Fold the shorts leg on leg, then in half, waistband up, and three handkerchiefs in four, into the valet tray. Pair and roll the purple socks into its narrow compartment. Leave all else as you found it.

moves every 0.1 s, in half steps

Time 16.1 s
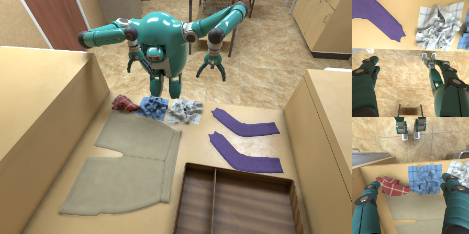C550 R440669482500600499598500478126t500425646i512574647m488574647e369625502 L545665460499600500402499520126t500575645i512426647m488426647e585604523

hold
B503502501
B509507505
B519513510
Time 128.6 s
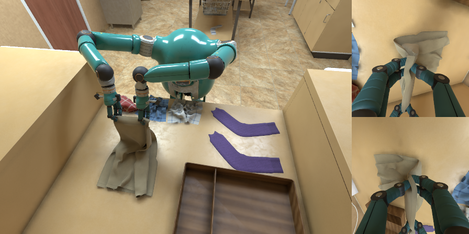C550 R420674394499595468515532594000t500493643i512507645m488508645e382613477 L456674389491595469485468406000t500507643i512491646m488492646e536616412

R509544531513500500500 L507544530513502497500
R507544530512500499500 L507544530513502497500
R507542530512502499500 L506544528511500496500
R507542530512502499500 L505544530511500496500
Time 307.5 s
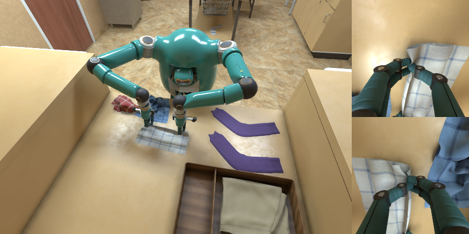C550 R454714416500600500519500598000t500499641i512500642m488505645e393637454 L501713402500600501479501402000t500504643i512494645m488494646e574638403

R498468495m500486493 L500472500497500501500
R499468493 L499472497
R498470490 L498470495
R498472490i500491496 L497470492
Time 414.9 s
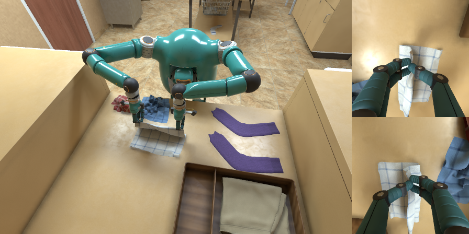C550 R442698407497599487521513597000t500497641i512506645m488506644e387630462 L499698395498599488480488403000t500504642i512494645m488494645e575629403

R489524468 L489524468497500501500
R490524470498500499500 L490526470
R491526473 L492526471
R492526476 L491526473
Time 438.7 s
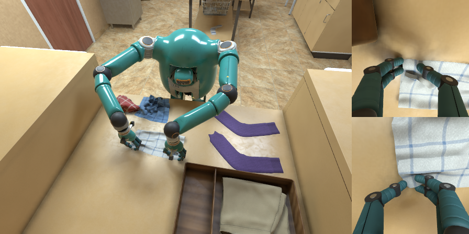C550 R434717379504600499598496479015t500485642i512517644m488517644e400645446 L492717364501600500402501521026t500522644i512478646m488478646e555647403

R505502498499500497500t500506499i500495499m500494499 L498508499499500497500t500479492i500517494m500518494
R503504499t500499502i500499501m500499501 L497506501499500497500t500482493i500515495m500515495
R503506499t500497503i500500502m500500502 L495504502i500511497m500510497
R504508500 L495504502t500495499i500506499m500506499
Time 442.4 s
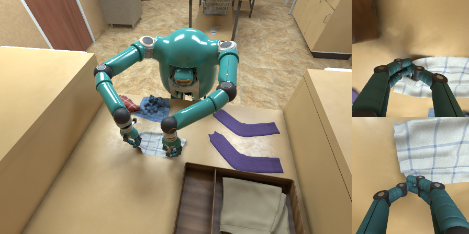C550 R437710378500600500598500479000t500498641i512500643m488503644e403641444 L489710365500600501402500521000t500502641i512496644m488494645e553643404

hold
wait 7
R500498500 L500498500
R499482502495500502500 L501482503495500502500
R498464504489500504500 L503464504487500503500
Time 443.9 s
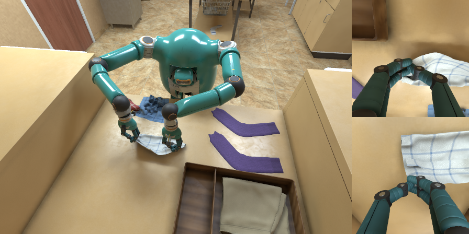C550 R437696379497599486598500479000t500500641i512501643m488502644e398635449 L490697366497599486402500521000t500502641i512496644m488494645e560636403

R498446504483500503500i500490495 L504444504485500503500
R498444504482500504500t500513492m500489494 L504444506485500503500
R497442505484500505500 L501442507485500503500
R499442506485500503500 L502442505485500503500
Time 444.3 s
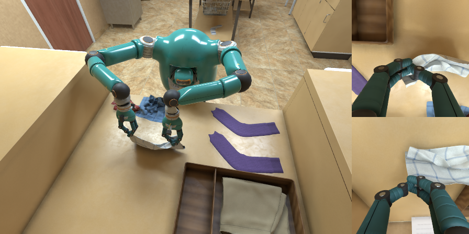C550 R436686380494597475598500479000t500500641i512501643m488501644e394628453 L491686367495597476402500521000t500502641i512496644m488494645e565628403

R500442504485500503500 L503440504483500503500t500487493
R498440504485500503500 L502440505483500503500
R498438504485500503500 L502438505485500503500t500489494i500510495m500512494
R499440506483500503500 L502440505485500503500i500509496
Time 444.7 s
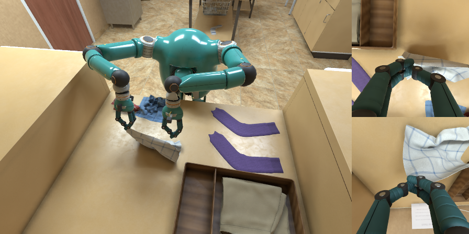C550 R436671380492593463598500479000t500500641i512501643m488501644e392623458 L491671368492593463402500521000t500498639i512500642m488499643e569621405

R500444504485500503500e494472521 L502442505485500503500
R499464502490500502500 L503464504490500502500
Lt500490495m500510495
L501506498
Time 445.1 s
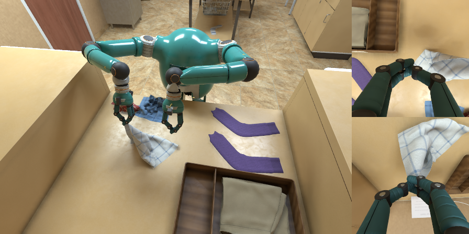C550 R436665381491590457598500479000t500500641i512501643m488501644e391619461 L491665368491590458402500521000t500497640i512500643m488499643e570616406

Li500509496
Lt500496498i500504499m500506498
Lt500502501i500500501m500501501
Lt500508503i500495502m500496502
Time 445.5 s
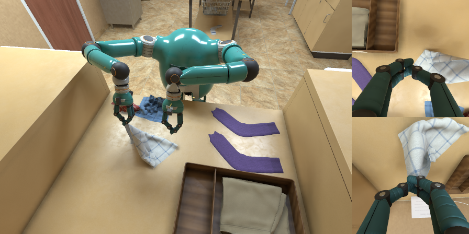C550 R436665381491590457598500479000t500500641i512501643m488501644e391620460 L491664368491590458402500521000t500498641i512499644m488498645e570616406

Lt500508503i500496502
Li500496502m500497501
Lt500507503i500496502m500497501
Li500495502
Lm500496502
Lt500507503
Lt500508502
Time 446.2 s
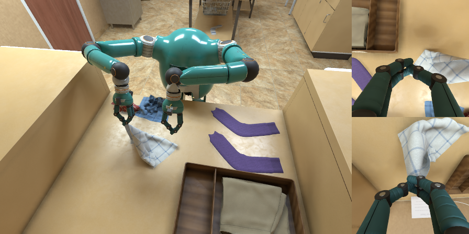C550 R436665381491590457598500479000t500500641i512501643m488501644e391620460 L491665368491590458402500521000t500500641i512498645m488497646e570616406

Li500494502
R500496500 L502500501503498504500m500496501
R501490503497500501500 L502502505507492508500
R503484504495500502500 L503502508513486513500
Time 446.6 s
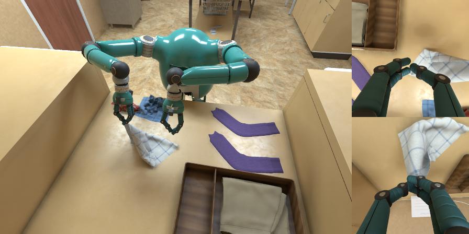C550 R436664381491590457598500479000t500500641i512501643m488501644e391619461 L491665369490591459402497519000t500507642i512493646m488494647e571617406

R503480504493500501500 L502502510517484515500t500502501i500498500m500498500
R501478503493500501500 L504504509516482517500t500505502i500496500m500495500
R501478503492500503500 L504504511516482517500t500506502i500495500
R503480504492500503500 L504504511518482518500t500505502m500495501
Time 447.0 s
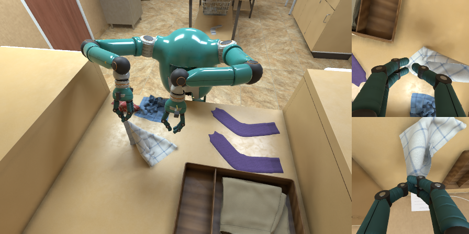C550 R437659382489587451598500479000t500500641i512501643m488501644e391618462 L492665372482594470402482503006t500512644i512489647m488489647e575619406

R503478504493500501500 L504504511520480519500
R503478504493500501500 L504504511520480519500t500502500i500498500m500497500
R503476504493500501500 L504504511519480521500t500501500
R503476504492500503500 L504504511519480521500t500502500i500498500m500498499
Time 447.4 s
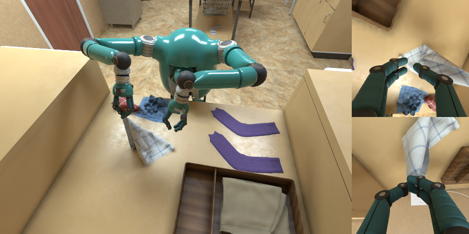C550 R437654382489584447598499479000t500500641i512501643m488501644e390616464 L493666374472594480406469484011t500515645i512486647m488486647e580622406

R503476504492500503500 L505504512521480520500t500501501i500499500m500499500
R503476504492500503500 L504504513520480522500t500502501i500498500m500498500
R501476503493500501500 L504506513520478522500
R503474504493500501500 L504506513520478522500t500502500i500497500m500497500
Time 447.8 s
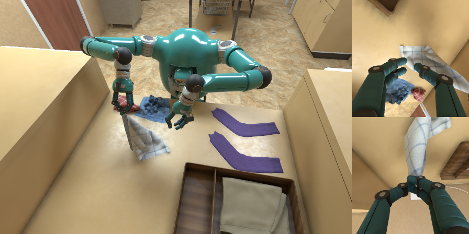C550 R438648383488580442598500479000t500500641i512501643m488501644e390615465 L493667377460591489416459464015t500516646i512484647m488484647e586626406

R503474504492500503500 L504506513520478522500t500502500i500498500m500498500
R502474505490500502500 L504504513522478522500t500503500i500497500m500497500
R502474505490500502500 L504504513522478522500m500498500
R503474504492500503500 L504506513522478522500t500503500i500497500m500497500
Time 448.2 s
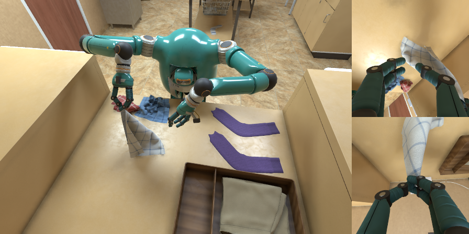C550 R438642384487576436598500479000t500500641i512501643m488501643e389613467 L494668380447585495431453445021t500519646i512482647m488482647e594631407

R503474504492500503500 L504506513520478522500i500498500m500498500
R503474504492500503500 L504506513522478522500t500503500i500498500m500498500
R503474504490500502500 L504506513522478522500t500502500i500498500
R503474504490500502500e498486513 L505506516522478522500t500502500i500497500m500497500
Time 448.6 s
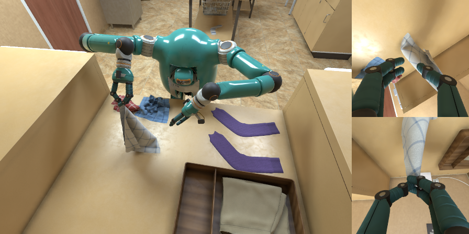C550 R439637384485571432598500479000t500500641i512501643m488501643e389612468 L494669383434575498450454427026t500522646i512479647m488479647e601636410

R503474504492500503500 L505506516520478522500i500498500m500498500
R503474504492500503500 L504506513520478522500t500502500i500497500m500497500
R503478504493500501500 L504506513520478522500i500498500
R502476505493500501500 L504506513520478522500t500503500i500498500m500497500
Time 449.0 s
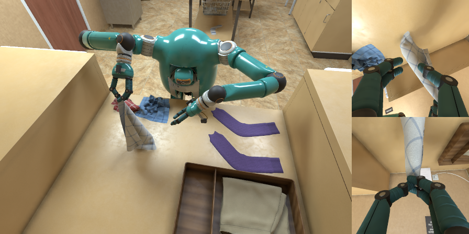C550 R439631385484567428598500479000t500500641i512501643m488501643e389609470 L495670387424564497470460413031t500524646i512476647m488476647e609640413

R502474505490500502500 L503506515520480522500m500498500e533510519
R503474504490500502500 L503506515520480522500t500503500i500498500m500498500
R503476504492500503500 L503506515520480522500
R503476504493500501500 L503506513519480521500t500502500i500497500m500498500
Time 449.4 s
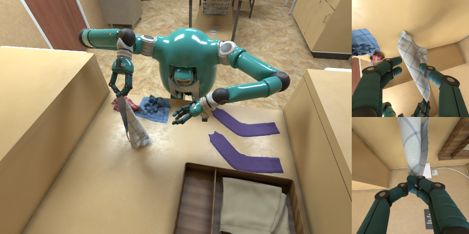C550 R440626386484563424598500479000t500500641i512501643m488501643e389608471 L496671389416554494487470406035t500527646i512475647m488474647e616643417

R501478503493500501500 L503506513520480519500m500498500
R501478503493500501500 L503506513518480518500t500502500i500497500m500497500
R503478504492500503500m500490495 L502506514517480520500m500498500
R503478504492500503500 L504506513518482518500t500502500i500498500m500498500
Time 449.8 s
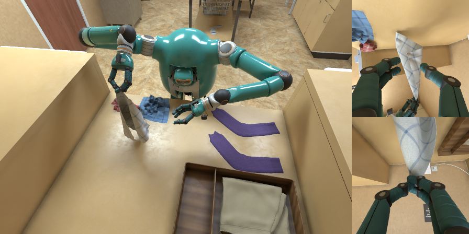C550 R440621386483557420598500479000t500500641i512501643m488501643e389607472 L496672392410541486508484402040t500529646i512471647m488472647e620644421

R504480502493500501500 L503504513518484518500
R502480501495500502500i500489495 L503506513516484517500t500502500i500498500m500498500
R501482503495500502500 L502506514514484516500
R501484503495500502500 L501504512513486513500
